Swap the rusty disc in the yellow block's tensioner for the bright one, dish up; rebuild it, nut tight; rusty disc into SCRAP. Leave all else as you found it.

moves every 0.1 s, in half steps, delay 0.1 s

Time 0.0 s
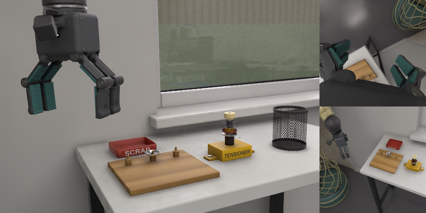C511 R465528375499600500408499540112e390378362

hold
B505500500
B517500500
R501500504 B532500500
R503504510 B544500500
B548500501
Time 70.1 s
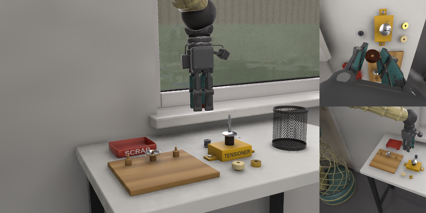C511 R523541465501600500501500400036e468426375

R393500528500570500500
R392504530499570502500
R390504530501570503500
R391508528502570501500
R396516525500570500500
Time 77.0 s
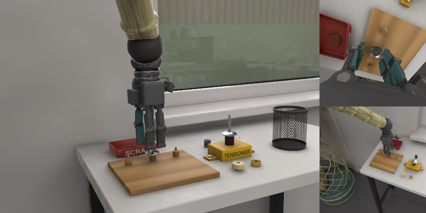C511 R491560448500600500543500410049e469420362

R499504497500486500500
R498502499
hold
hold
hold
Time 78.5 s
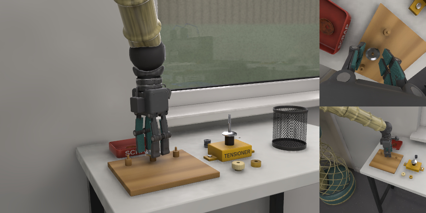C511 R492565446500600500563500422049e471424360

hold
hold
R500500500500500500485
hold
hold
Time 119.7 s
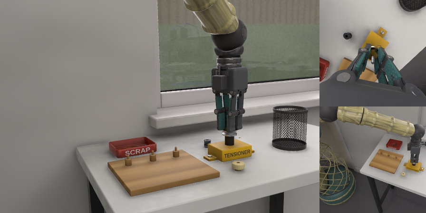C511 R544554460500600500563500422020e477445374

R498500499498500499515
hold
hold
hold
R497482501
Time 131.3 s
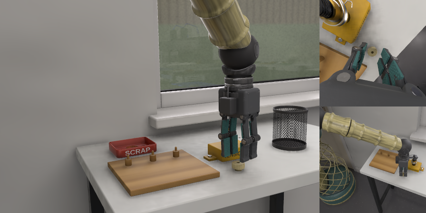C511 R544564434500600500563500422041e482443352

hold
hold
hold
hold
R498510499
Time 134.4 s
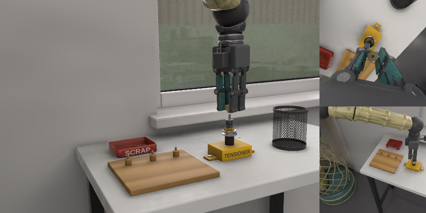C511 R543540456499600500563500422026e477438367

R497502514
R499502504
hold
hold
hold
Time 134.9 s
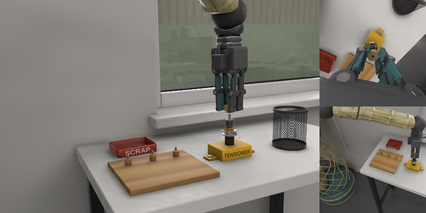C511 R544542460500600500563500422026e476439371

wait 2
R498500499
R498506499
R498508499
R498508499
R498508499
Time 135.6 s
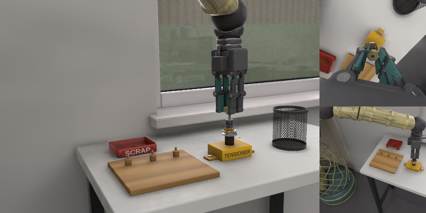C511 R544543460500600500563500422026e476440371

R498508499
R498508499
R498508499
R498506499
hold
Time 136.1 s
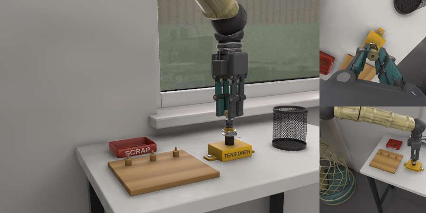C511 R544545460500600500563500422026e477441371

hold
R498506499501544498500
R498506499501588498500
R497506501501604498500
R498506499501606498500
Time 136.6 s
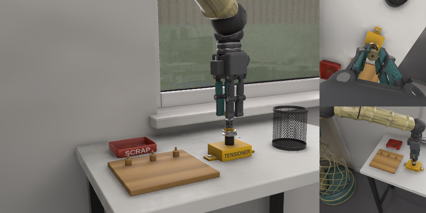C511 R544545460500600500536500407026e475439374

R498506499503608499500
R498506499503608499500
R498506499503606499500
R498506499503606499500
R498506499503606499500
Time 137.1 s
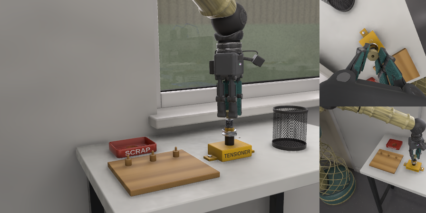C511 R544545460500600500442500419026e469434383

R498506499503608499500
R498504499503608497500
R498504499501608496500
R498504499501606496500
R498504499501606496500
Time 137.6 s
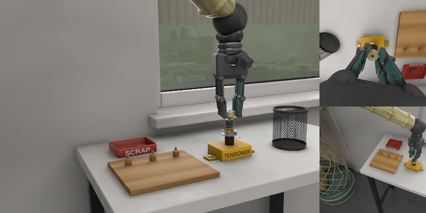C511 R544546460499600500400499504026e462431393

R498504499501608496500
R498504499501602496500
R498504499499578497500
R498504499499552497500
R498504499499538497500
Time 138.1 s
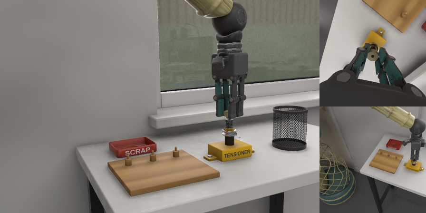C511 R544546460499600501441499581026e455431402

R498504499499536497500
R498504499499536497500
R498504499499540497500
R498504499501566498500
R498504499501586498500
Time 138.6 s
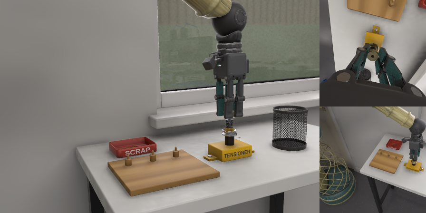C511 R544546460500600501472499596026e452431406

R498504499501574498500
R498504499501552498500
R498504499501540498500
R498504499500536500500
R498504499500536500500
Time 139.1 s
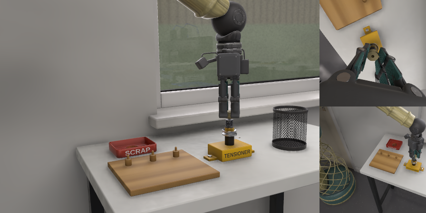C511 R544546460500600500530500595026e448433413

R498504499501540498500
R498504499501564498500
R498504499501592498500
R498504499501606498500
R498504499501602498500
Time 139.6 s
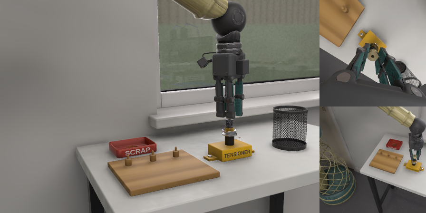C511 R544546460500600500567500574026e444435418

R498504499501578498500
R498504499501552498500
R498504499501538498500
R498504499501536498500
R498504499501536496500
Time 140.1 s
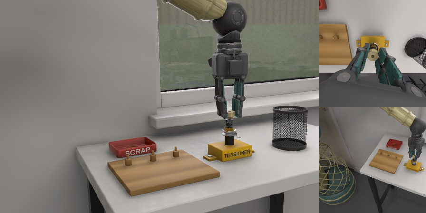C511 R544546460499600500599501512026e440440424

R498504499501540496500
R496504499501564496500
R496506499501592496500
R496506499501604496500e476528534
R496506499501600496511
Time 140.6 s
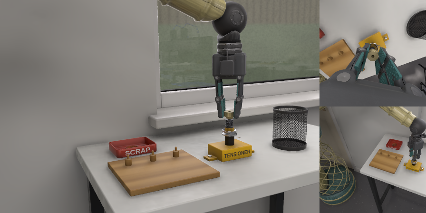C511 R544546460499600500590501457026e437443428

R496506499501564498500
hold
R500498500499504497500
hold
R497498501
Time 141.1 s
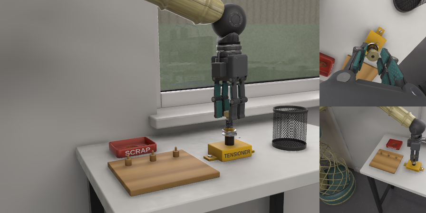C511 R544547460500600500560500420037e435446432

hold
hold
hold
hold
R498498499500456500500
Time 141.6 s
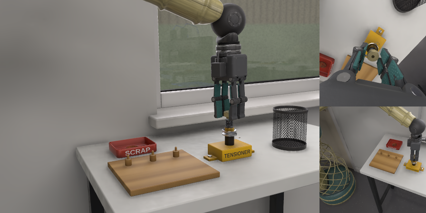C511 R544547460500600500560500420037e434446432

R498498499499410502500
R501496498499394502500e517476474
R500498500498392499500
R497498501498392499500
R497496501499392502500
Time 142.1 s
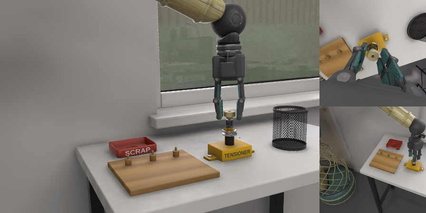C511 R544547459500600500595500470037e438441427

R498498499499392502500
R501498498500392500500
R500500500498394499500
R500498500498394499500
R498498499497392501500e523486466
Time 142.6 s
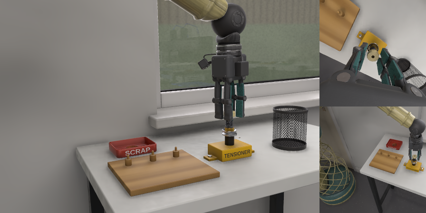C511 R544547460501600500569500572037e444435417

R498496499499392502500
R498498499499392502500
R497498501500392500500
R498498499498392499500
R498498499498394499500
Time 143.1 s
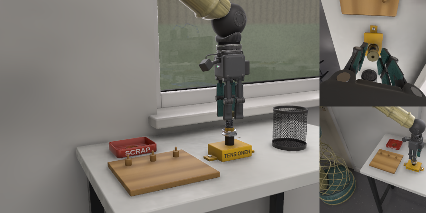C511 R544547460500600500475500597037e452431407

R499498502497392501500
R498500499497394501500
R500500500499392502500
R498498499500392500500
R498498499500392500500
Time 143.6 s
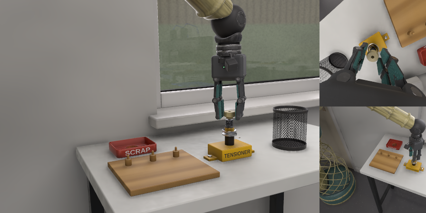C511 R544547460500600500405500531037e460431396

R496498501499394502500
R497498501497392501500
R500500500498392499500
R498500499500394500500
R498498499499394502500
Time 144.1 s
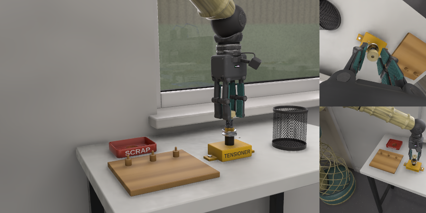C511 R544547460500600500423500436037e468433385

R498496499500394500500
R497498501500392500500
R497500501498392499500
R498500499497392501500
R497498501497392501500
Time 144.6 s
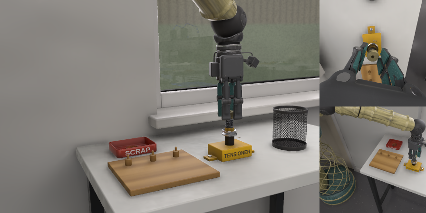C511 R544546460501600500513500401037e474438375

R497498501500400500500
R498500499500438500500
R498498499500478500500
R497498501
R497498501500500500485
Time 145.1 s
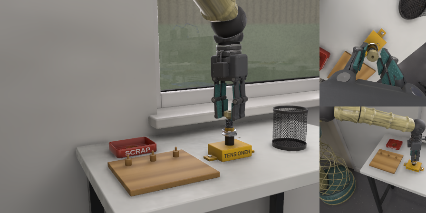C511 R544546460500600500573500431037e477442370

hold
hold
hold
hold
R498498499500500500495
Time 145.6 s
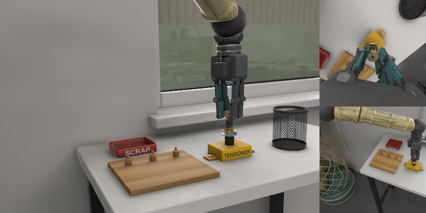C511 R544546460500600500573500432026e477442371

hold
hold
R498498499502546501500
R498498499502590501500
R497498501502608501500
R496498501503608499500
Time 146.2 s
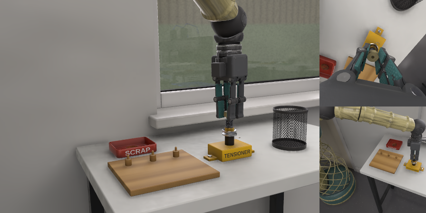C511 R544546460500600500547500412026e476440373

R496498501503608499500
R498498499503608499500
R498498499503608499500
R498498499503606499500
R498498499503608499500
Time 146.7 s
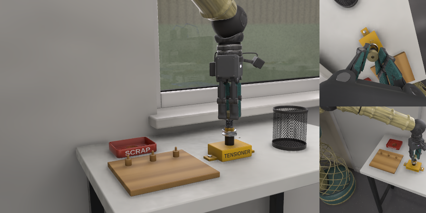C511 R544547460500600499450499413026e470435382

R498498499503608497500
R497498501501608496500
R497498501501602496500
R497498501501578496500
R498498499501552496500
